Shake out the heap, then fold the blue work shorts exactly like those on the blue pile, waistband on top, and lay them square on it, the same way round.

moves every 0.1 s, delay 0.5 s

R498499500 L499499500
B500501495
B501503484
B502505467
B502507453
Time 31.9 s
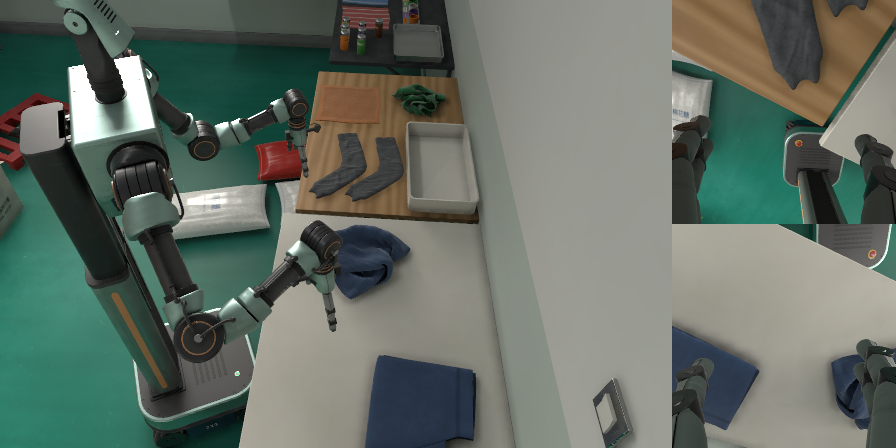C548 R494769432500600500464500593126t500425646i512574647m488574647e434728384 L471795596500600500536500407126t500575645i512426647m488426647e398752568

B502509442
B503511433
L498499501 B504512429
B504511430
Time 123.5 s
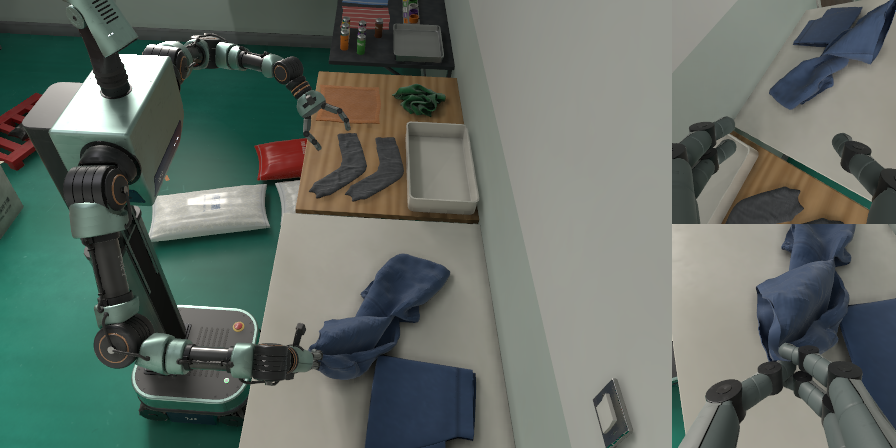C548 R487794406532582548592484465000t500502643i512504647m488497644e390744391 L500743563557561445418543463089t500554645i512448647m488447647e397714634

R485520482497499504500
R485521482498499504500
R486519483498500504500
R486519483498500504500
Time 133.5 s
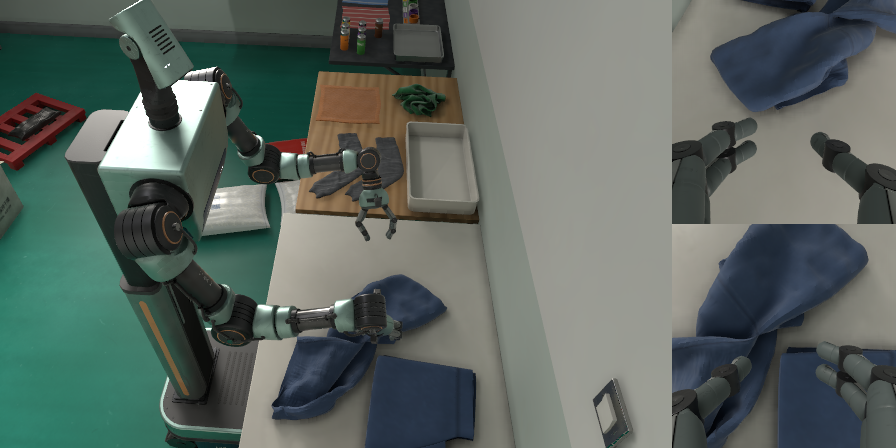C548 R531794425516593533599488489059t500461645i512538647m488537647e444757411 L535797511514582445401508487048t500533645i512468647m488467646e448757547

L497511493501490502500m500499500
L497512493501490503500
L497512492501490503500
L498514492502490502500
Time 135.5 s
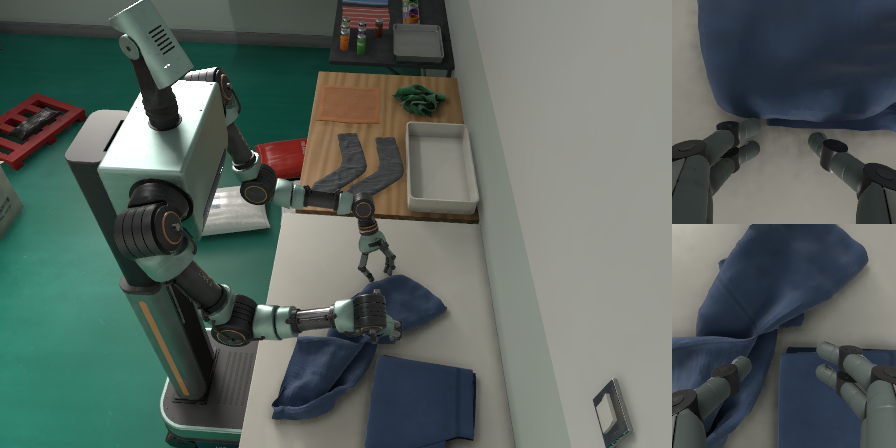C548 R531794425516593533599488489059t500461645i512538647m488537647e444757411 L538826495525587457414500449043t500531645i512471647m488470647e446759527

L500504499
L500504499
L500504498500500499500
L500504497
L499499500
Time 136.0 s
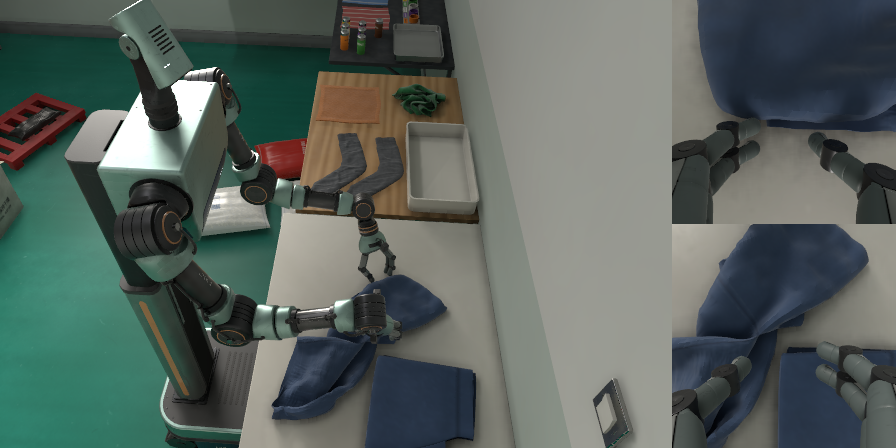C548 R531794425516593533599488489059t500461645i512538647m488537647e444757411 L538826495525587457414500449043t500531645i512471647m488470647e446759527

Lm500498501
hold
hold
Lm500499501
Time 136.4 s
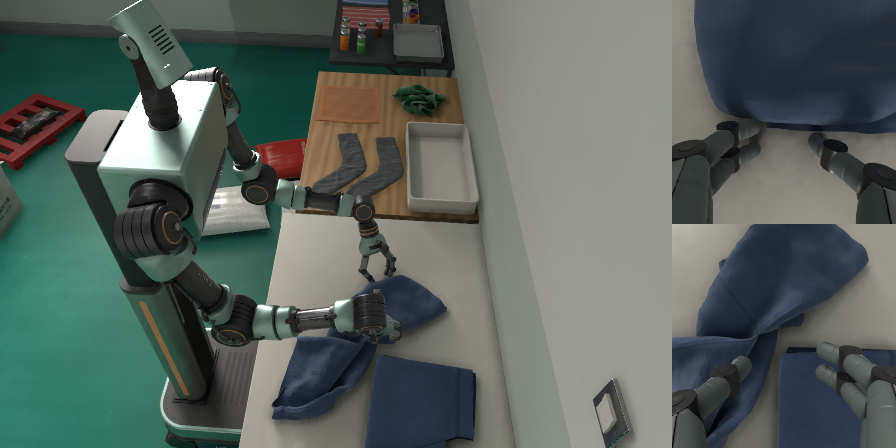C548 R531794425516593533599487489059t500461645i512538647m488537647e444757411 L539828495526586457414500449043t500531645i512471647m488471646e446759527

hold
Lm500499501
L500500500501500500500
L501500499
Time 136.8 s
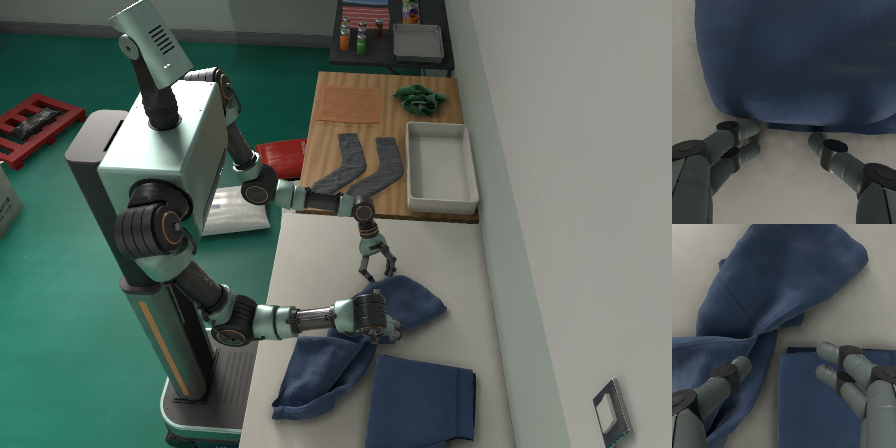C548 R531794425516593533599488489059t500461645i512538647m488537647e444757411 L539827495526586457414501449043t500531645i512471647m488471646e446759527

L501500497502500501500
L501500496503500501500
L501499496503500501500m500498500
L501499496503500501500m500498500
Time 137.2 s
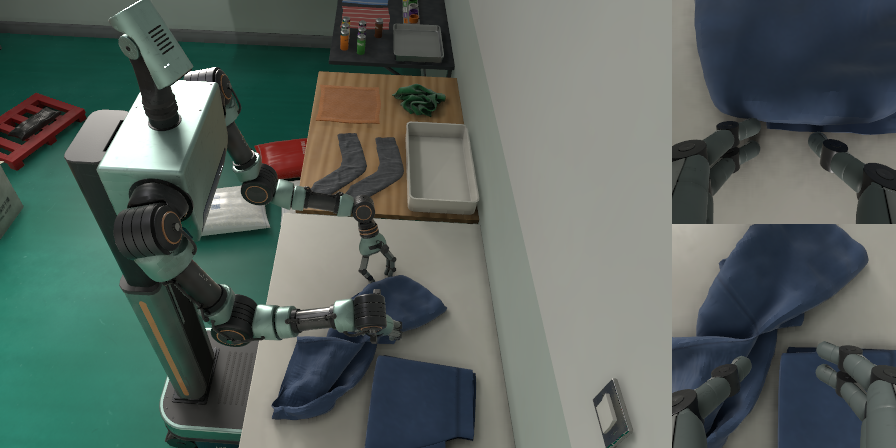C548 R531794425516593533599487489059t500461645i512538647m488537647e444757411 L539827495526587457414501449043t500531645i512471647m488470647e446759527

L501499496504500501500
L501499496504500501500
L502499496504500501500
L502499497503500501500m500501500
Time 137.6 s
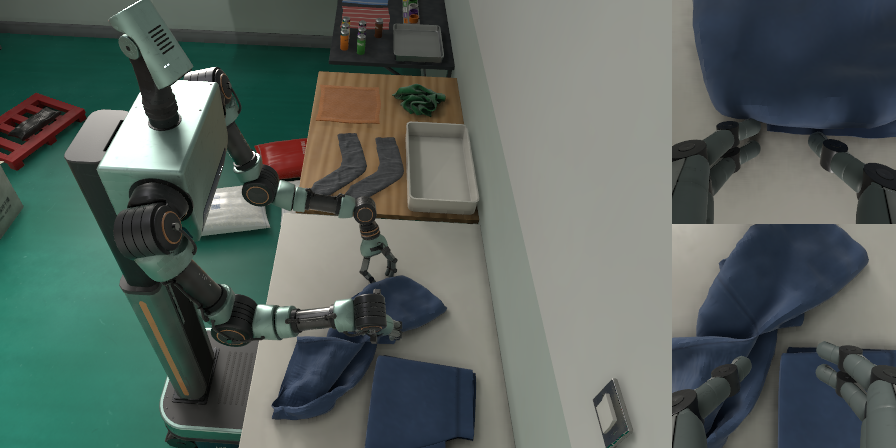C548 R531794425516593533599488489059t500461645i512538647m488537647e444757411 L540827494525588460414502449043t500531645i512471647m488470647e447758525

L501499497503499500500
L501499497503499500500
L501498497503500501500
L501498498503500501500
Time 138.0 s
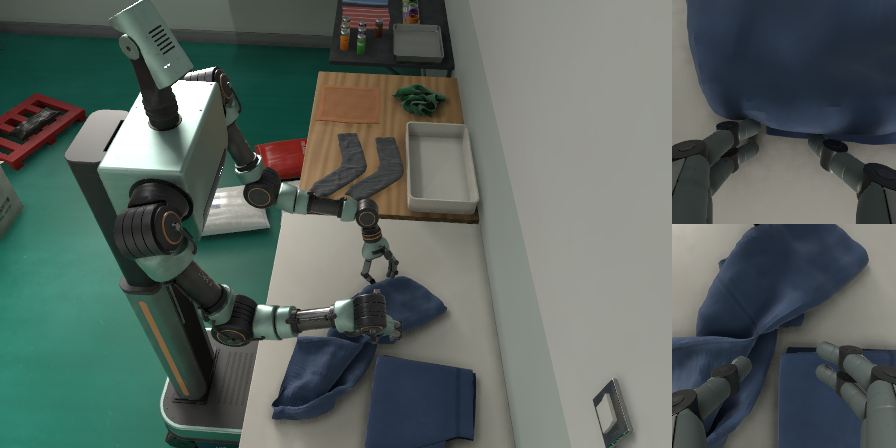C548 R531794425516593533599487489059t500461645i512538647m488537647e444757411 L540828492524591465414503449044t500531645i512471647m488469647e449757522

L500499498502500500500
hold
hold
hold
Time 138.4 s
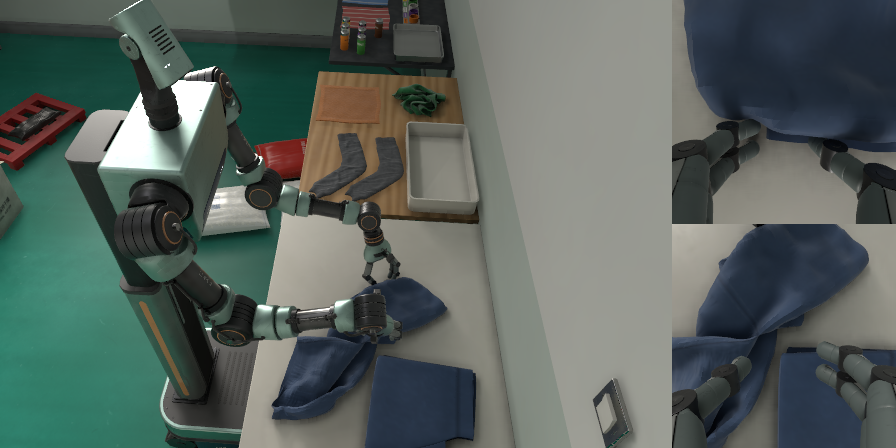C548 R531794425516593533599488489059t500461645i512538647m488537647e444757411 L541828491523592470414505449043t500531645i512471647m488470647e450756520

hold
L499501500
L499502500
L499502500
L499502500
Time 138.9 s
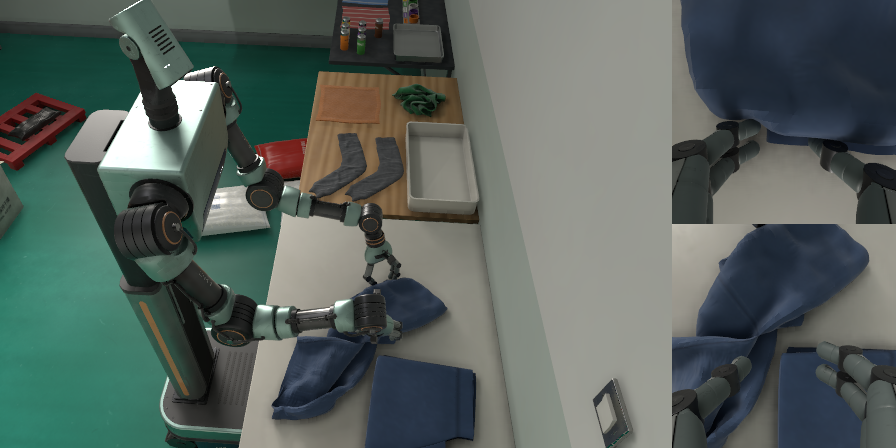C548 R531794425516593533599488489059t500461645i512538647m488537647e444757411 L542828490523593472414505449043t500531645i512471647m488470647e451756518

hold
L499502500
hold
hold
Lt500495500i500506499m500504500
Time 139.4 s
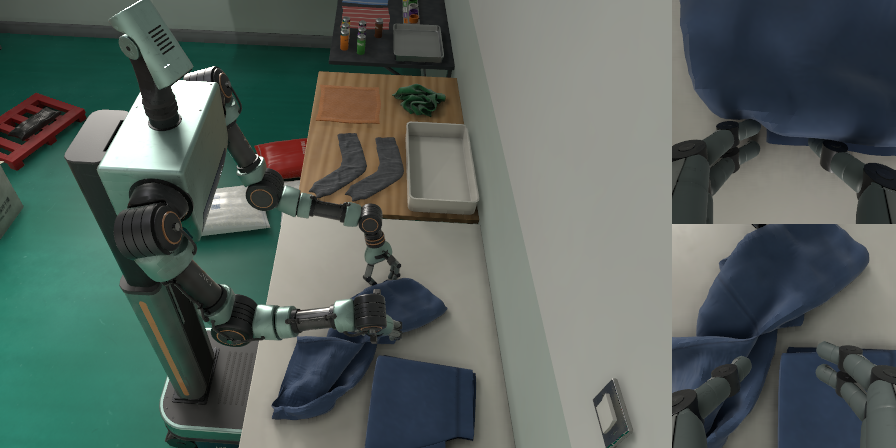C548 R531794425516593533599487489059t500461645i512538647m488537647e444757411 L542828490523593472414506449043t500531645i512471647m488470646e451756518

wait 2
L498502500t500495500i500505500m500504500
Lt500495500
Lt500495500i500504500m500504500
Lt500495500i500504500m500499500
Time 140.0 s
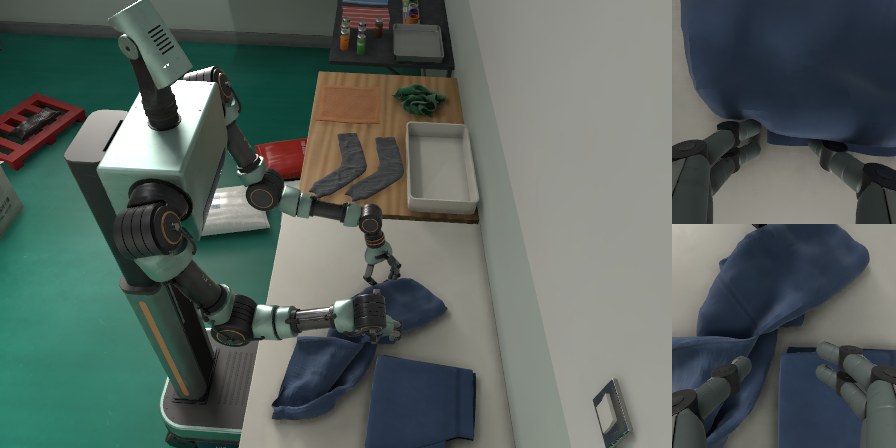C548 R531794425516593533599487489059t500461645i512538647m488537647e444757411 L542828490523593472414506449040t500529645i512473647m488471646e452755518

L497503500t500495500i500505500
Lt500495500
Lt500495500i500505500m500499501
Lt500495500i500505500m500499501
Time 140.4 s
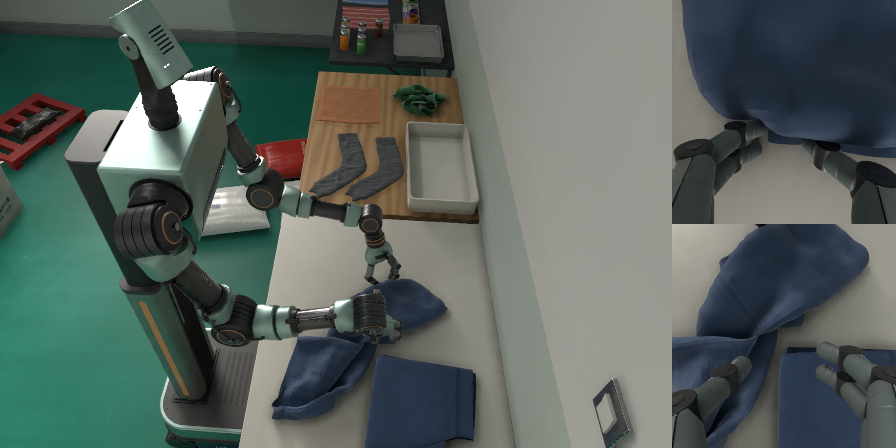C548 R531794425516593533599487489059t500461645i512538647m488537647e444757411 L542828490523593472414506449031t500524645i512478646m488472646e452755518

L499502501t500495500i500505500
Lt500494500i500505500
Lt500494500i500505500
L498502500t500494500i500506500
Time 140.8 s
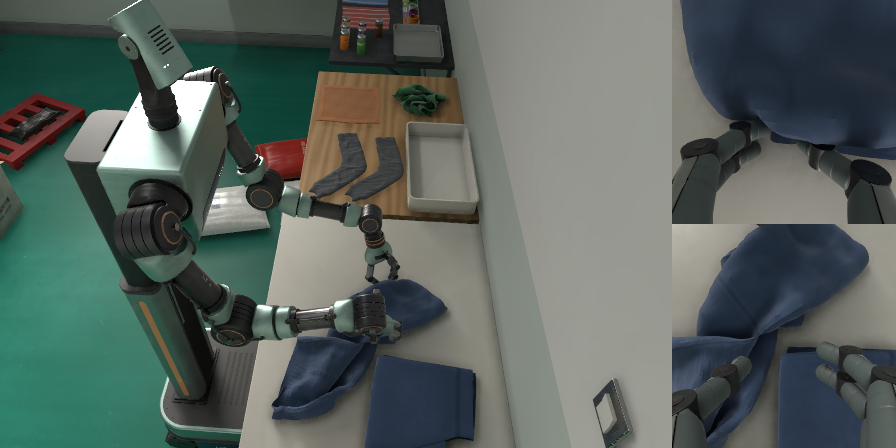C548 R531794425516593533599487489059t500461645i512538647m488537647e444757411 L542828490523593472414506449025t500519646i512482647m488471646e452755518

Lt500494500i500506500
Lt500494499i500506499
Lt500493499i500507499
Lt500493499i500507499
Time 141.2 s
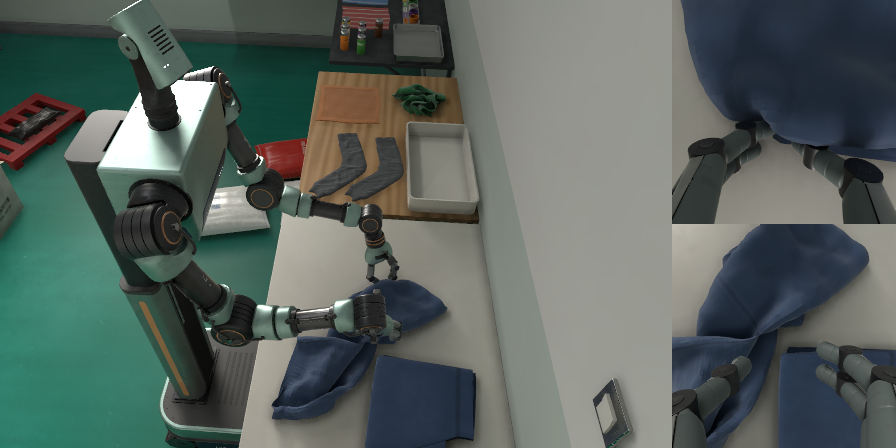C548 R531794425516593533599488489059t500461645i512538647m488537647e444757411 L542828490523593472414506449018t500514646i512486647m488472646e452755518

hold
Lt500498499i500503499m500500501
Lt500485492i500513494m500510498
Lt500475485i500522489m500520495
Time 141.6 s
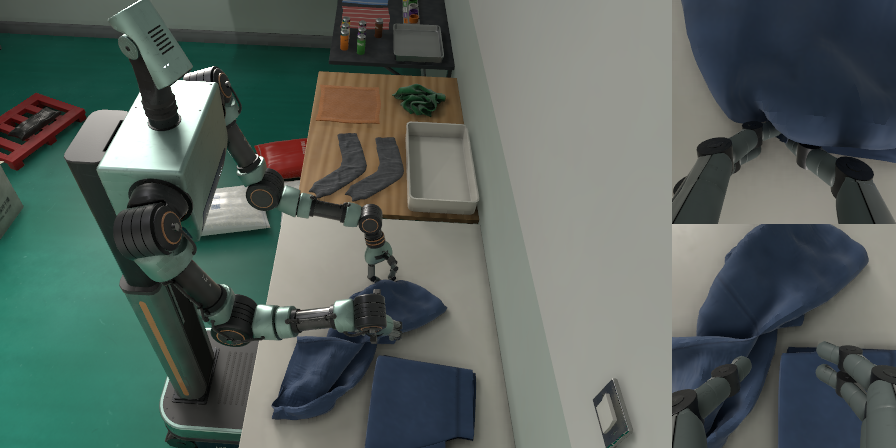C548 R531794425516593533599487489059t500461645i512538647m488537647e444757411 L542828490523593472414506449010t500509646i512491647m488471646e452755518

Lt500469479i500527485m500525492
Li500528485
L498501501t500477484i500527486m500508497
Lt500483490i500523489m500499501
L499501501t500488494i500518492m500494503
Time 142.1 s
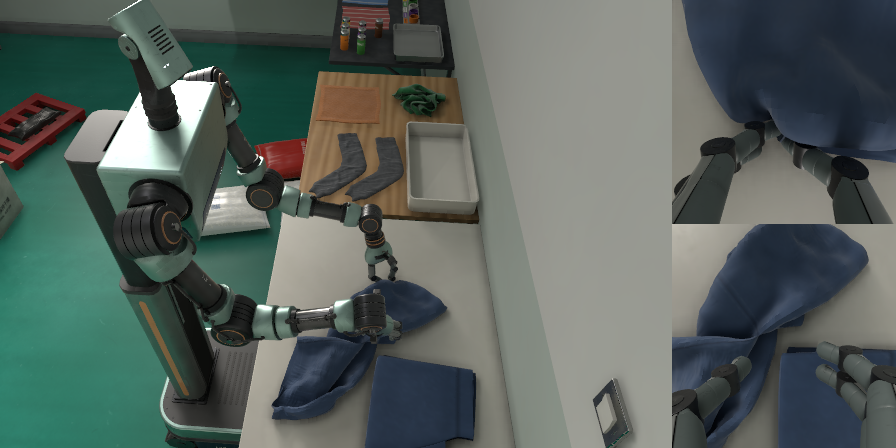C548 R531794425516593533599487489059t500461645i512538647m488537647e444757411 L542828490523593472414506449004t500505645i512492648m488474646e452755518

Lt500485492i500521491m500497502
L499502501t500482489i500524489m500501500
Lt500479487i500526487m500504499
Lt500477484i500529485m500507497
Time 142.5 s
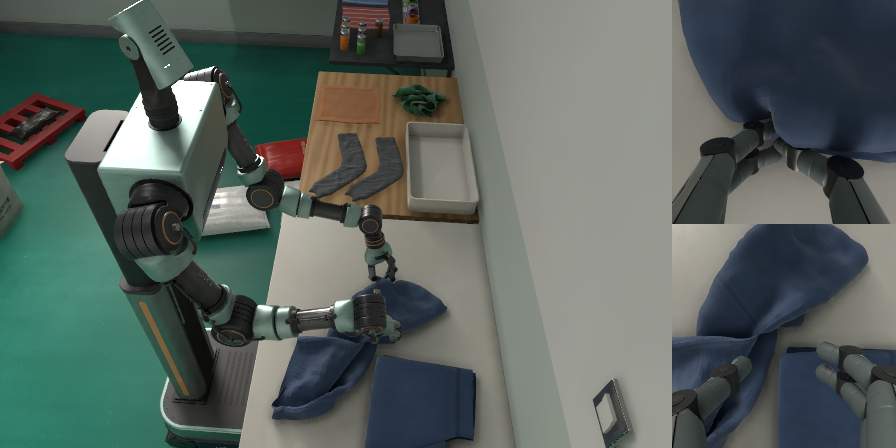C548 R531794425516593533599488489059t500461645i512538647m488537647e444757411 L542829490523593472414506449000t500499643i512492648m488491641e452756518

Lt500474482i500531484m500509497
Li500531483
hold
Li500532483
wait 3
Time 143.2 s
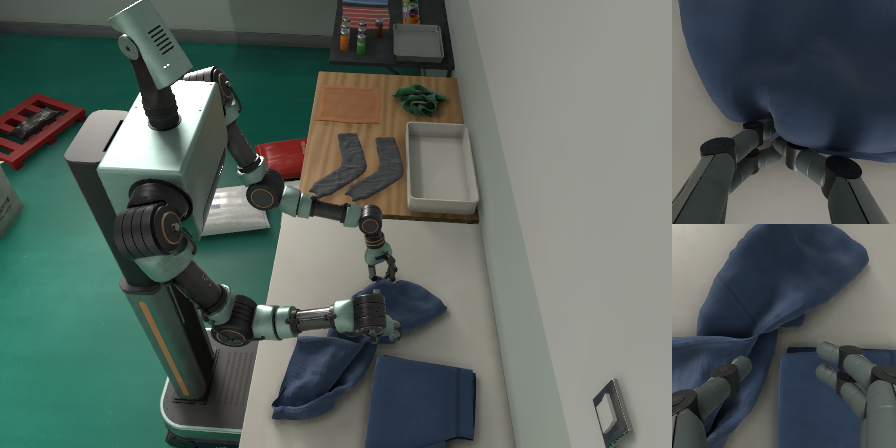C548 R531794425516593533599487489059t500461645i512538647m488537647e444757411 L542829490523593472414506449000t500498643i512491648m488492641e452755518

hold
L497500506
L495497511499500501500
L494494515498500500500
L494492516498500500500
L494490517498501500500t500479486i500529486m500503499
L493489518497501500500t500484491i500524490m500498501
L493489519497500500500t500489494i500520492m500495502
L493490519498500500500
L494490518498500500500i500520491
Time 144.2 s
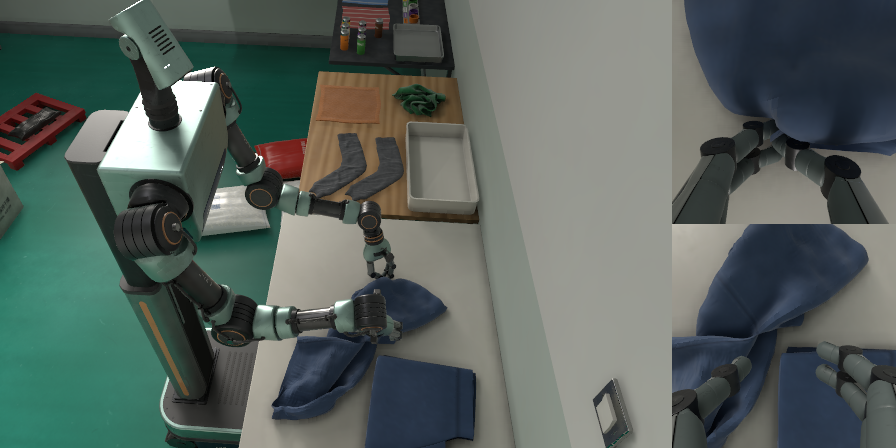C548 R531794425516593533599488489059t500461645i512538647m488537647e444757411 L540828494522593471414504449000t500498643i512491648m488492642e450757521

L494491517498500500500
L495492514498500500500
L496493512
L497496508499500500500
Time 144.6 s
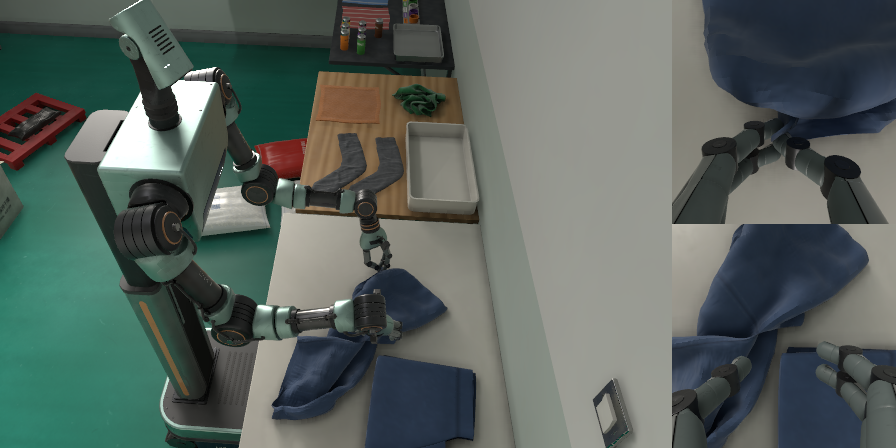C548 R531794425516593533599488489059t500461645i512538647m488537647e444757411 L538824501522592467414502449000t500499644i512491649m488490643e446759527

hold
L499499500
hold
hold
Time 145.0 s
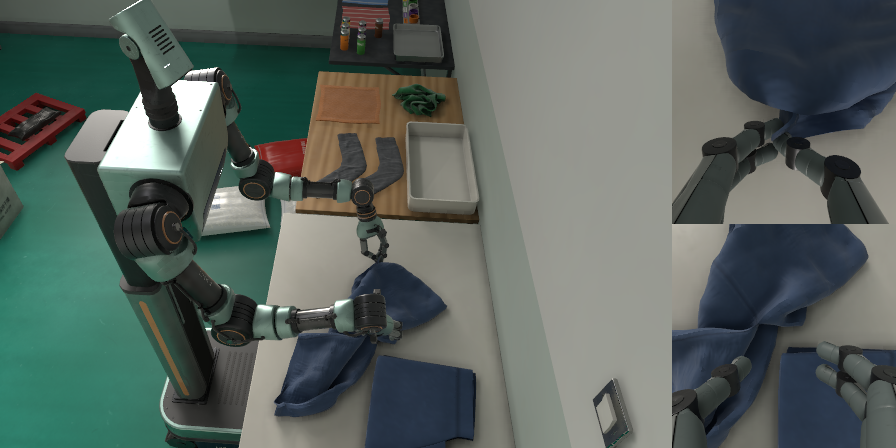C548 R531794425516593533599488489059t500461645i512538647m488537647e444757411 L536820508522591464414501449000t500499644i512491649m488487644e443760533

hold
hold
hold
L498491507499500499500
L498483514498500498500
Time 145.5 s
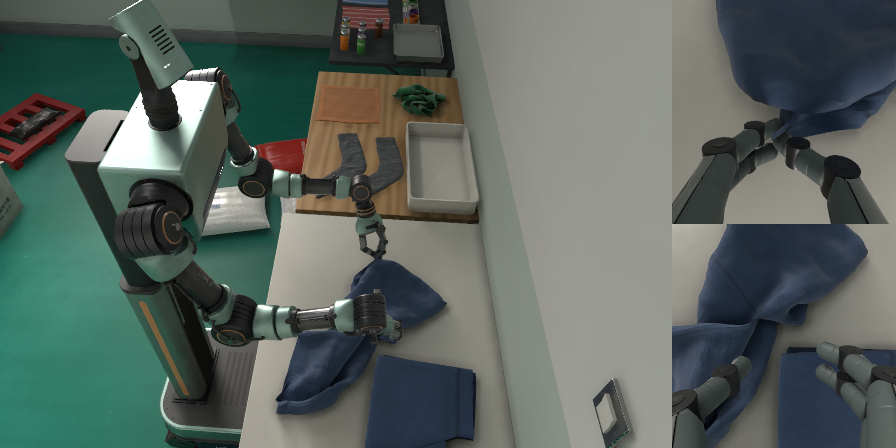C548 R531794425516593533599488489059t500461645i512538647m488537647e444757411 L535820510522590464414500449000t500499644i512491649m488487644e443760535

L498480517498499498500
L498481517498499498500
L499480516498499498500
L500479516498499498500
L499479515498499499500
L499478515498499499500
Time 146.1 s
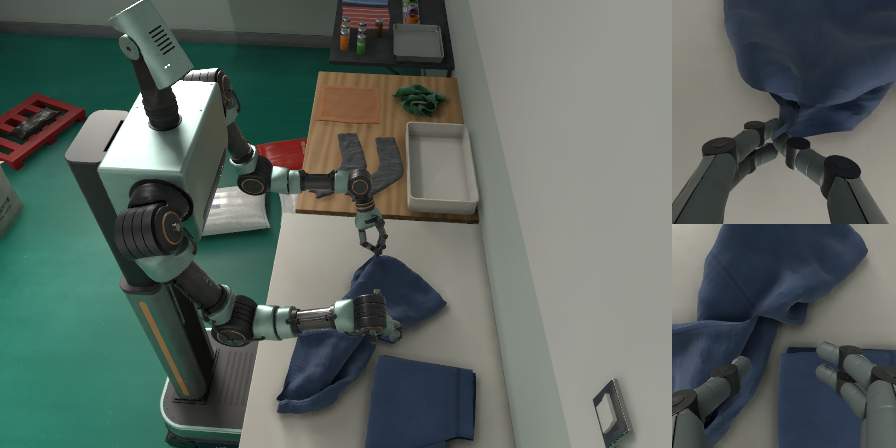C548 R531794425516593533599488489059t500461645i512538647m488537647e444757411 L535815513524589462414501449000t500499644i512491649m488487644e441760538

L499478514498499498500
L499477513497499498500t500485491i500523490m500503499
L499476511497499498500t500482489i500525488m500505498
L500475509498499498500t500480486i500527486m500507497
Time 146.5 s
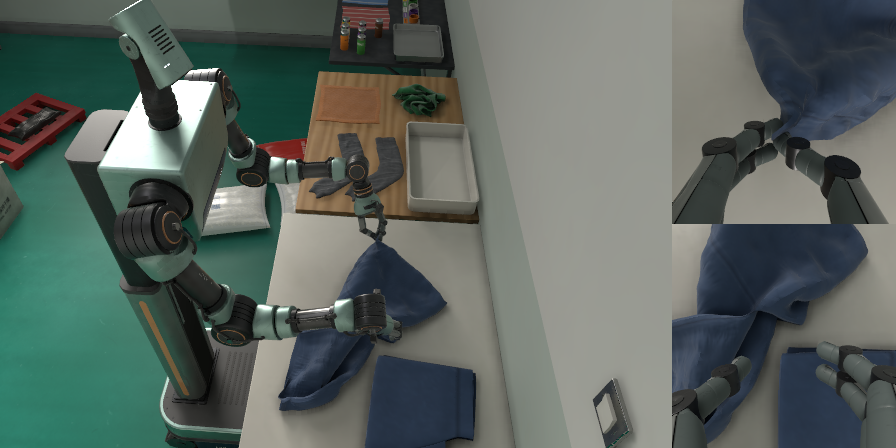C548 R531794425516593533599488489059t500461645i512538647m488537647e444757411 L535807520527588460415502447000t500499644i512491649m488487644e440760546

L500474506498499498500t500477485i500530485m500508497
L499472503497499497500t500475482i500532483m500509496
L499471501496498497500t500474481i500533482m500509496
L499471500496497497500
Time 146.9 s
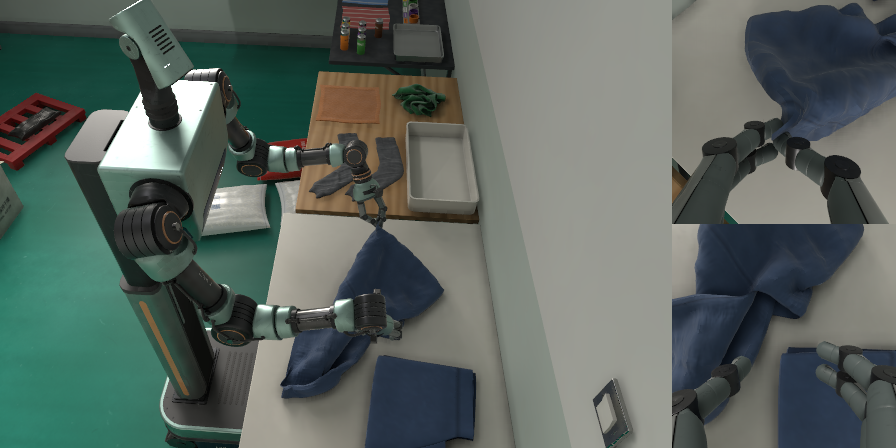C548 R531794425516593533599488489059t500461645i512538647m488537647e444757411 L535798526529586458416502446000t500499644i512491649m488488643e439758555

L501470499496497497500
L502469498496497496500
L502468497496497496500
L503467496496497496500
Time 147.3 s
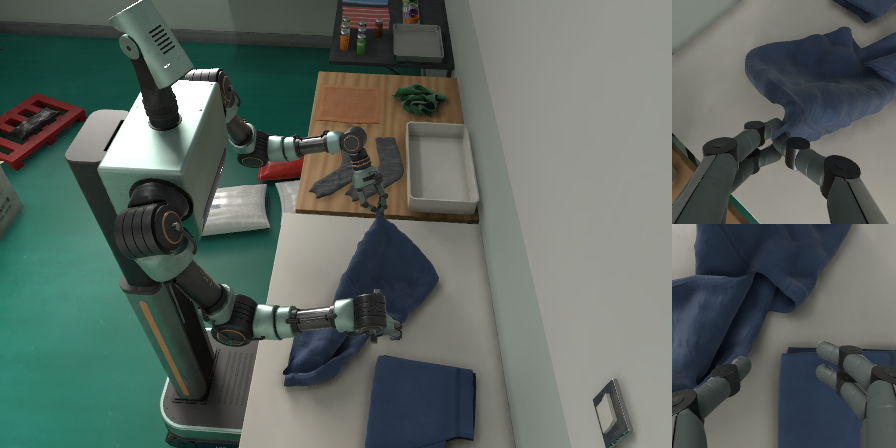C548 R531794425516593533599488489059t500461645i512538647m488537647e444757411 L535786528533583455417503444000t500499644i512492649m488492642e438755562

L504466496495497496500
L505464494495497496500
L505464494495497496500
L506464493495496496500
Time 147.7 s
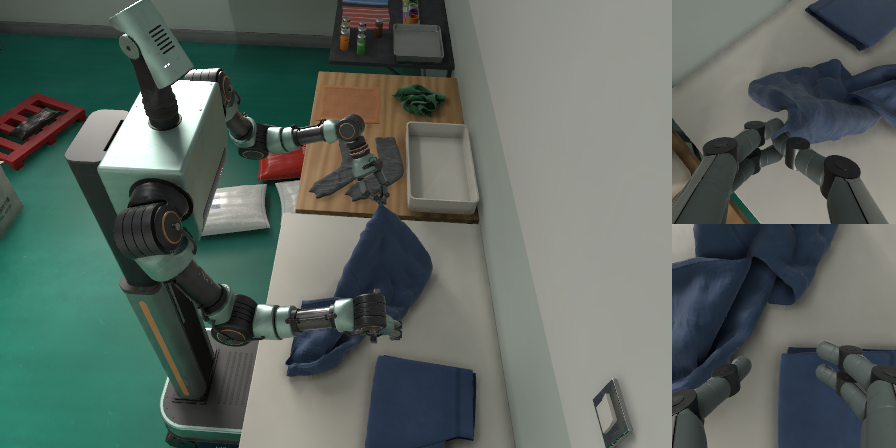C548 R531794425516593533599488489059t500461645i512538647m488537647e444757411 L536774528539579452420504440000t500498644i512492649m488492642e438753568

L506464493495496496500
L506462492495497496500
L506463492496497496500
L506462492495497495500
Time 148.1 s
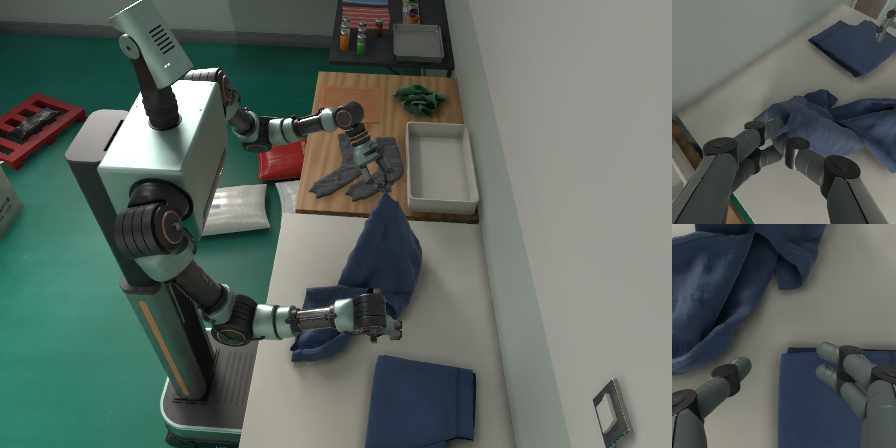C548 R531794425516593533599488489059t500461645i512538647m488537647e444757411 L538759526545573449423504437000t500498644i512492649m488492642e441750573

L506463492495496495500
L506463492495496496500
L505463492495497496500
L504464493496497496500
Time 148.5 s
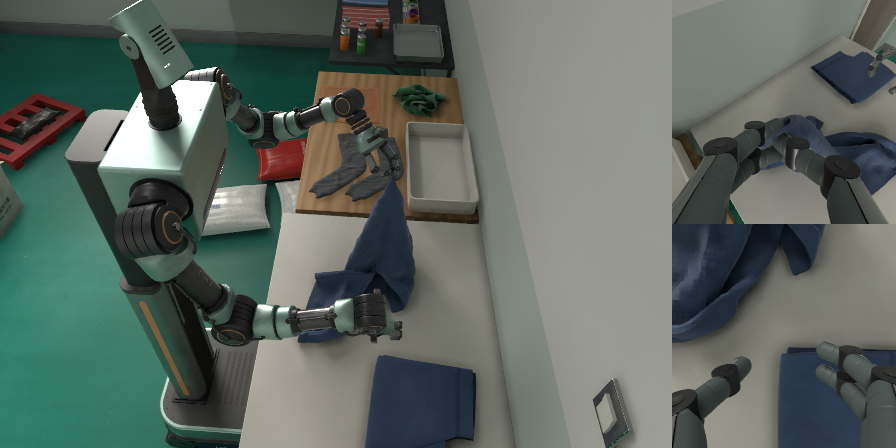C548 R531794425516593533599488489059t500461645i512538647m488537647e444757411 L542744523552567447426503433000t500498644i512492649m488492642e446747574

L504464493496497495500
L503464492495498495500
L503467493495499496500
L503466493495499495500
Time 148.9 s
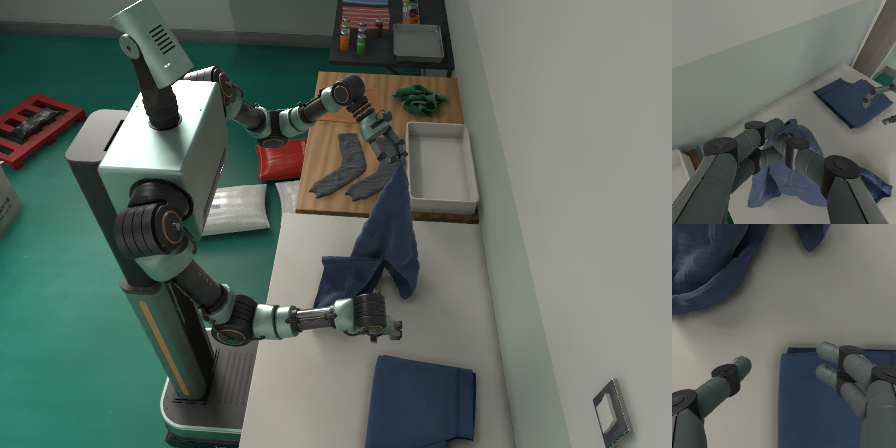C548 R531794425516593533599488489059t500461645i512538647m488537647e444757411 L545728519559560445430503428000t500498644i512492649m488492642e452745573

L503467493496499495500
L503468492496499496500
L503468492496499496500
L502469493496499496500
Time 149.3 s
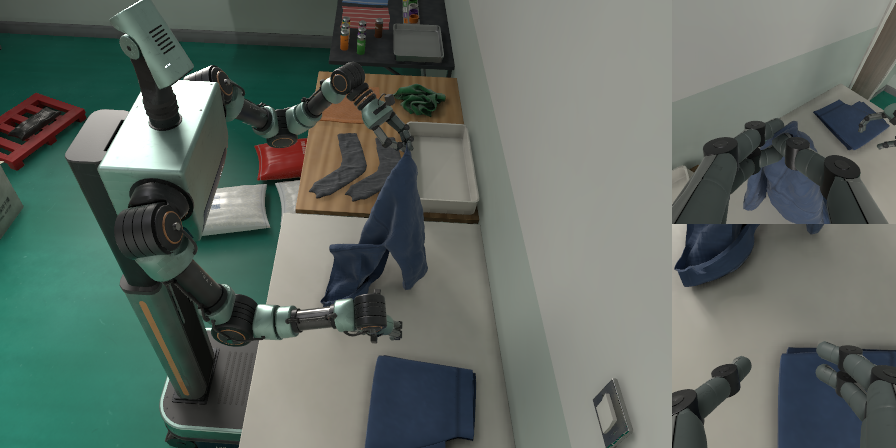C548 R531794425516593533599488489059t500461645i512538647m488537647e444757411 L547713516564552444433503426000t500498644i512492649m488492642e459742571

L502470493496499496500
L502470493496499496500
L502472493496499496500
L501473492496499496500
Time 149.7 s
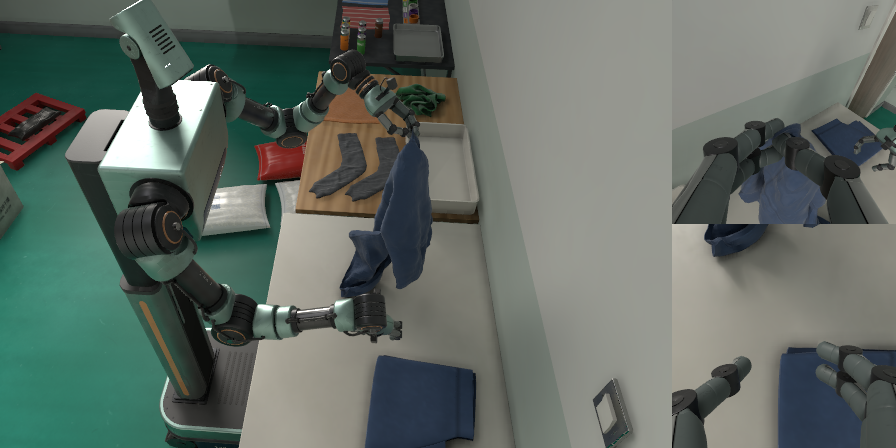C548 R531794425516593533599488489059t500461645i512538647m488537647e444757411 L549700513568545442434502425000t500498644i512492649m488492642e467739567

L501474492497499496500
L501474493497499496500
L501474493497499497500
L501476494497499497500
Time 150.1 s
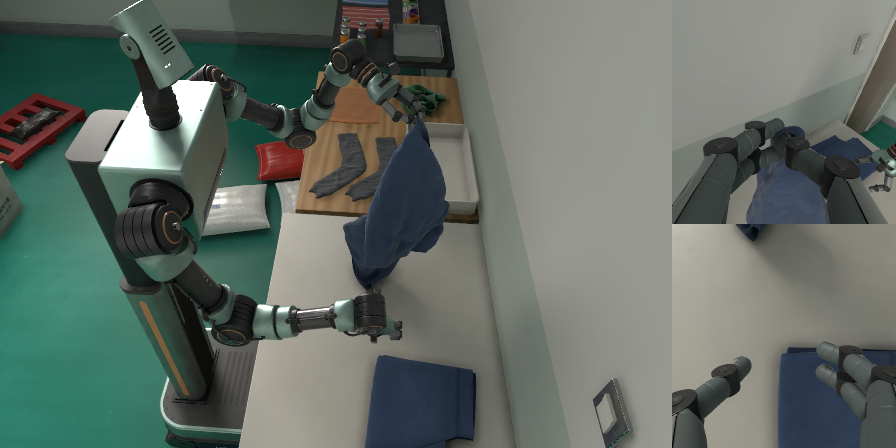C548 R531794425516593533599488489059t500461645i512538647m488537647e444757411 L551687510571538440435501424000t500498644i512492649m488492642e474735562

L501476494497499497500
L501476493497499497500
L501476493497499497500
L501477493497500497500
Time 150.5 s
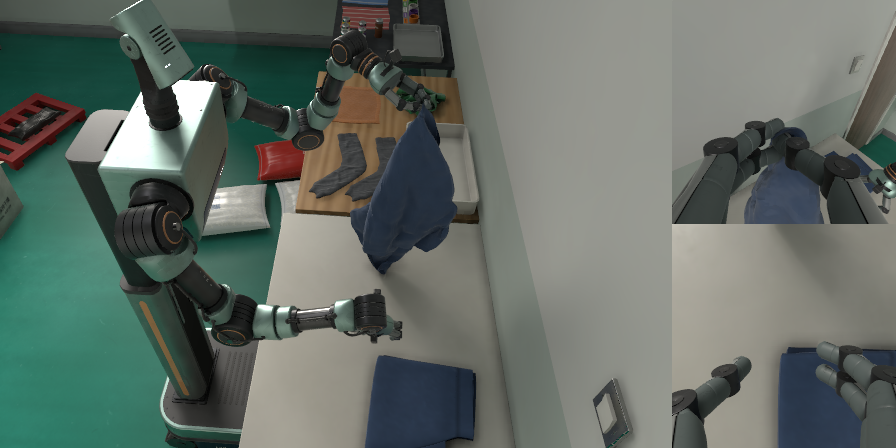C548 R531794425516593533599488489059t500461645i512538647m488537647e444757411 L553677507573531440436501423000t500498644i512492649m488492642e480731556

L501478494497500497500
L500479494497499497500
L499487497498499498500
L498494499
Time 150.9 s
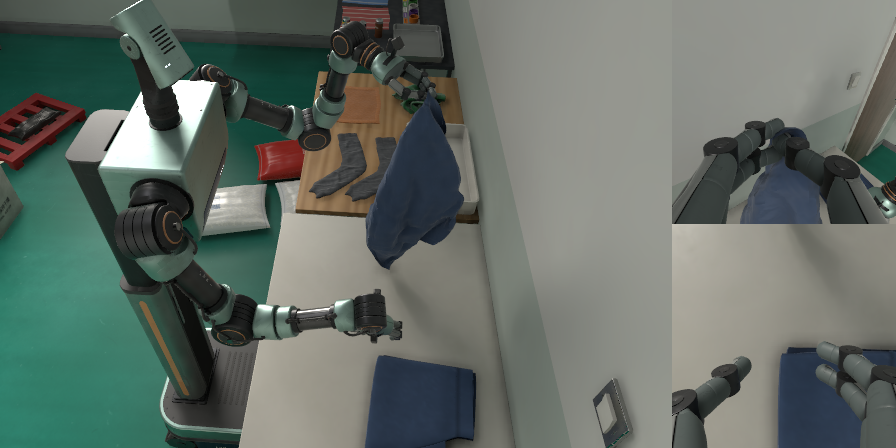C548 R531794425516593533599488489059t500461645i512538647m488537647e444757411 L554667505575526439437501422000t500498644i512492649m488492642e485727551

hold
hold
hold
hold
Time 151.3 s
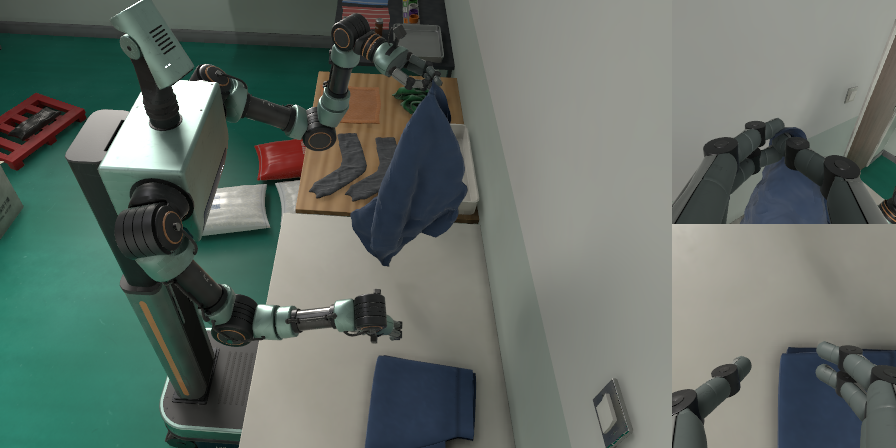C548 R531794425516593533599488489059t500461645i512538647m488537647e444757411 L555658502577520439438500422000t500498644i512492649m488492642e489722546

hold
hold
hold
hold
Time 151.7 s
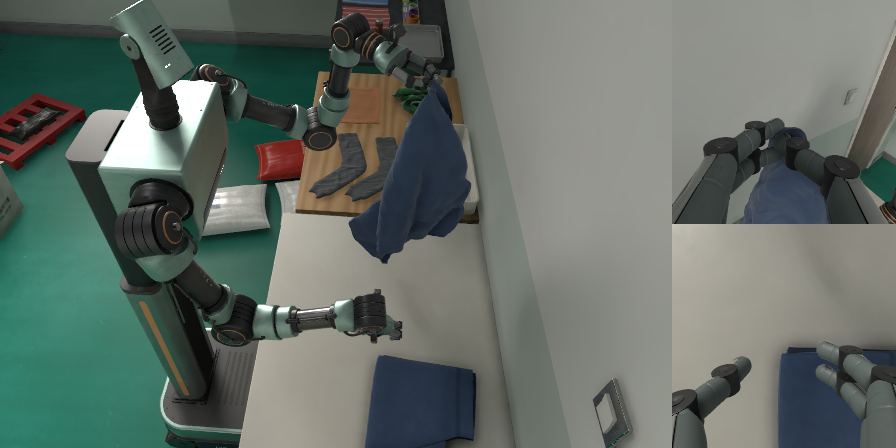C548 R531794425516593533599488489059t500461645i512538647m488537647e444757411 L555658502577520439438500422000t500498644i512492649m488492642e489722545

hold
hold
hold
hold
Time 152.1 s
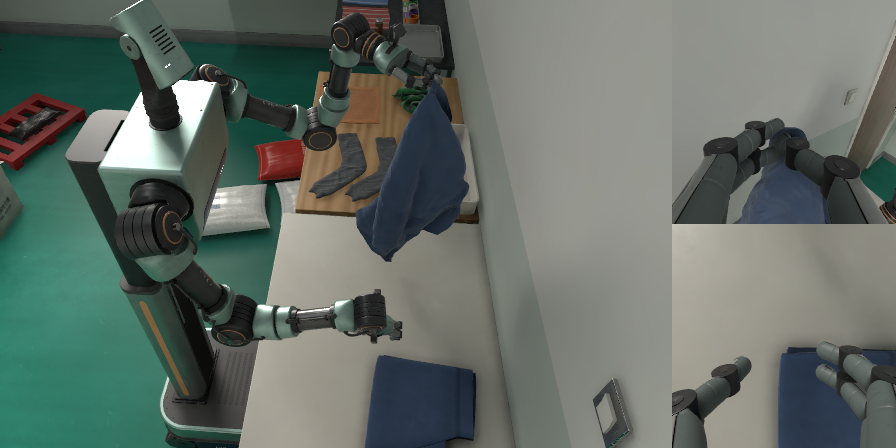C548 R531794425516593533599488489059t500461645i512538647m488537647e444757411 L555658502577520439438500422000t500498644i512492649m488492642e489722545

hold
hold
hold
hold
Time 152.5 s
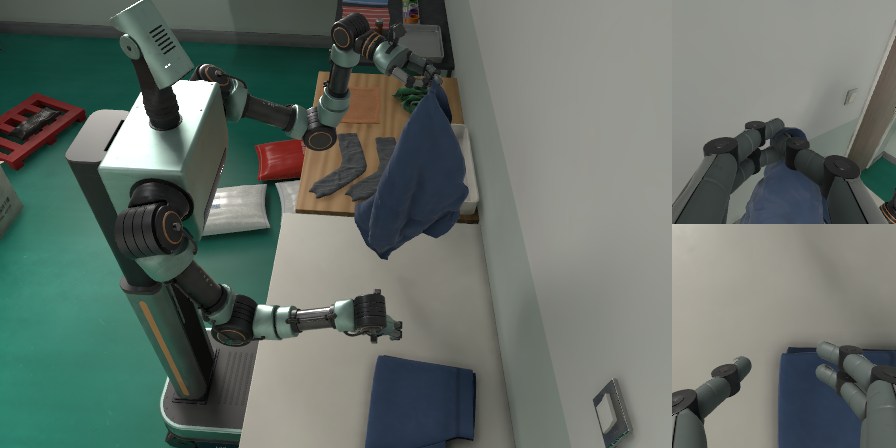C548 R531794425516593533599488489059t500461645i512538647m488537647e444757411 L555658502577520439438500422000t500498644i512492649m488492642e489722545

hold
hold
hold
hold
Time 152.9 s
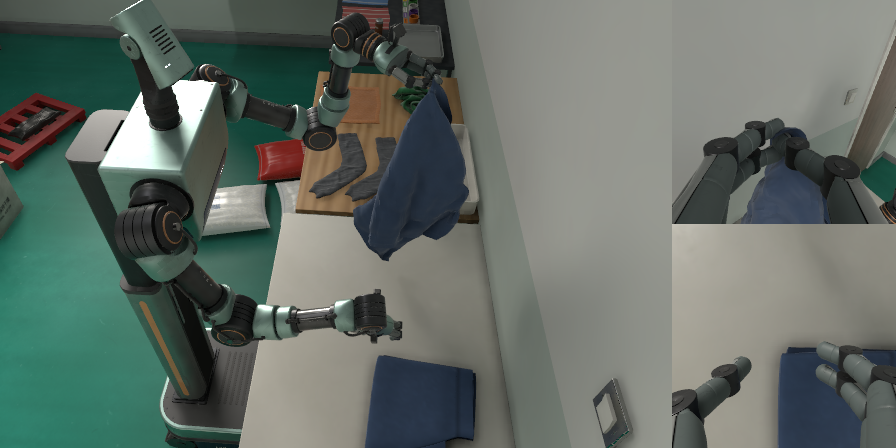C548 R531794425516593533599488489059t500461645i512538647m488537647e444757411 L555658502577520439438500422000t500498644i512492649m488492642e489722545

hold
hold
hold
hold
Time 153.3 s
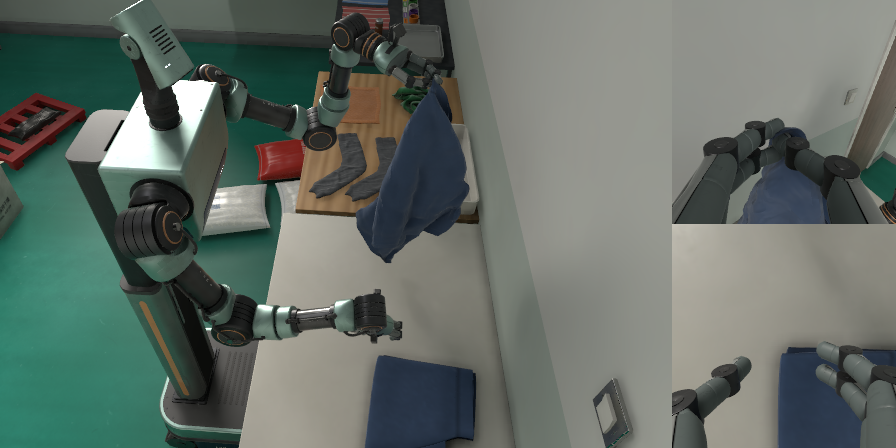C548 R531794425516593533599488489059t500461645i512538647m488537647e444757411 L555658502577520439438500422000t500498644i512492649m488492642e489722545

hold
hold
hold
hold
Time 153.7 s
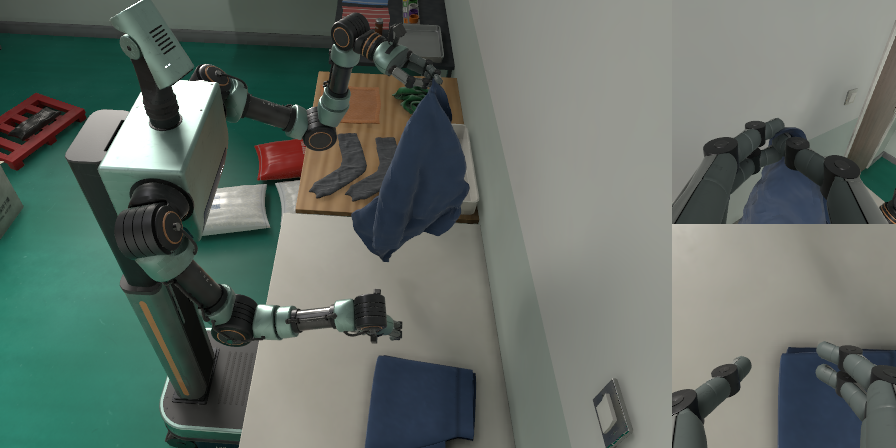C548 R531794425516593533599488489059t500461645i512538647m488537647e444757411 L555658502577520439438500422000t500498644i512492649m488492642e489722545

hold
hold
hold
hold
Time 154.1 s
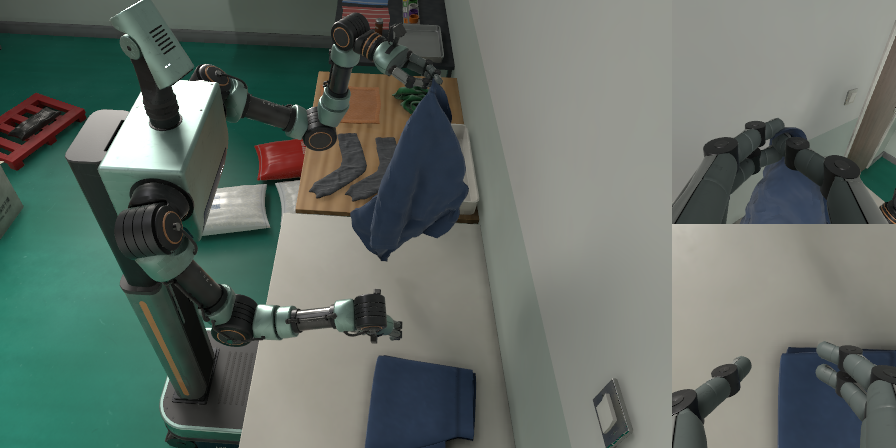C548 R531794425516593533599488489059t500461645i512538647m488537647e444757411 L555658502577520439438500422000t500498644i512492649m488492642e489722545

hold
hold
hold
hold
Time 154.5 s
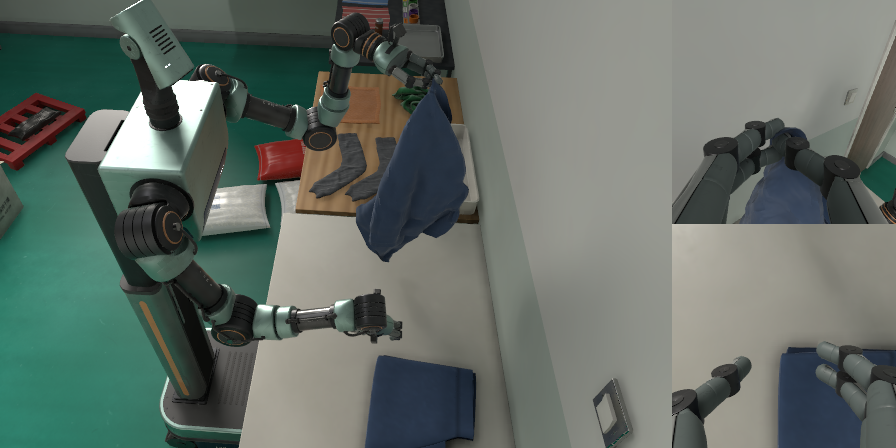C548 R531794425516593533599488489059t500461645i512538647m488537647e444757411 L555658502577520439438500422000t500498644i512492649m488492642e489722545

hold
hold
hold
hold
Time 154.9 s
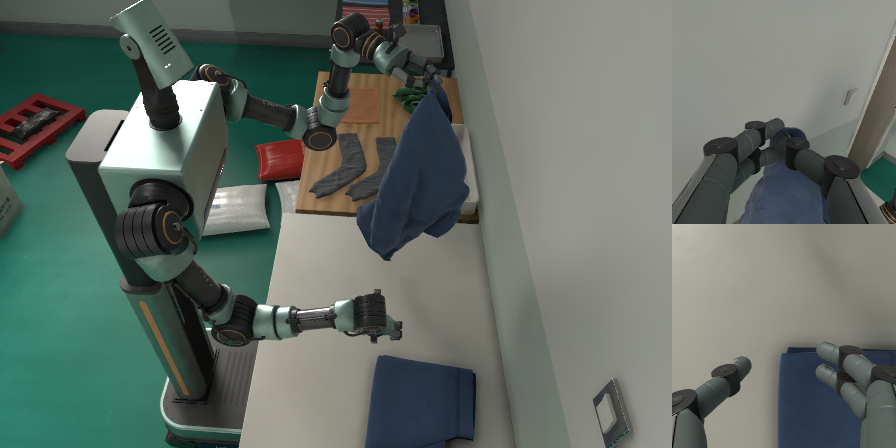C548 R531794425516593533599488489059t500461645i512538647m488537647e444757411 L555658502577520439438500422000t500498644i512492649m488492642e489722545

hold
hold
hold
hold
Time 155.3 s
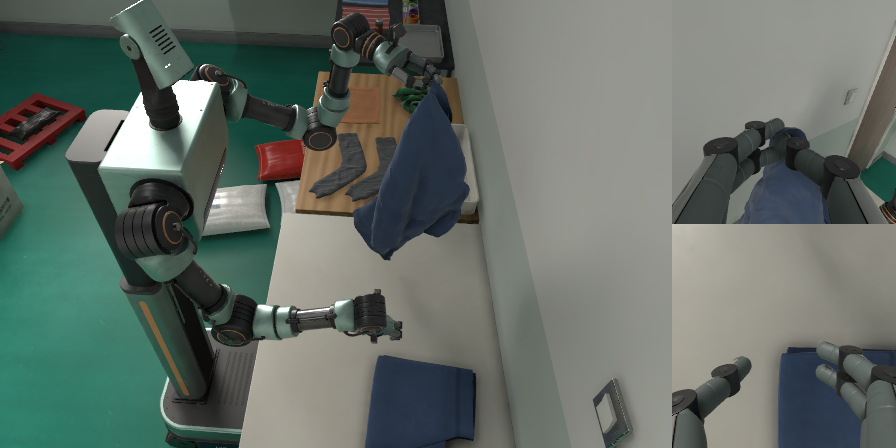C548 R531794425516593533599488489059t500461645i512538647m488537647e444757411 L555658502577520439438500422000t500498644i512492649m488492642e489722545

hold
hold
hold
hold
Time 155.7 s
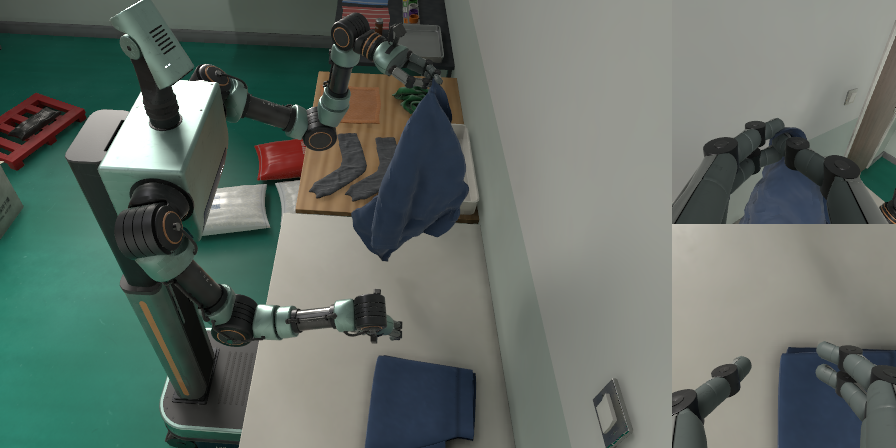C548 R531794425516593533599488489059t500461645i512538647m488537647e444757411 L555658502577520439438500422000t500498644i512492649m488492642e489722545

hold
hold
hold
hold
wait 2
